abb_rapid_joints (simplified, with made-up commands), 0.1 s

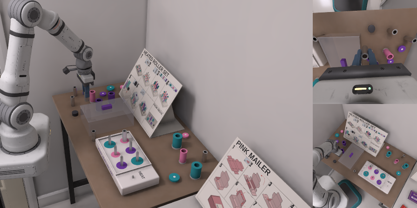R joints -42 12 128 0 40 25, 347 263 135, 0 0 -100, -30 95 0, 19. Torso joints 524. Base. Camera 350 -1252 1085, 19 81 -56, 98 -19 5
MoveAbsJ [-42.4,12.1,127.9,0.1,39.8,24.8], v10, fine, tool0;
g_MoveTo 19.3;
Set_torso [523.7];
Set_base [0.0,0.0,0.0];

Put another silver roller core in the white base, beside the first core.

MoveAbsJ [-35.3,8.3,128.1,-0.2,43.7,18.0], v400, fine, tool0;
g_MoveTo 0.0;
Set_base [0.1,0.0,0.0];
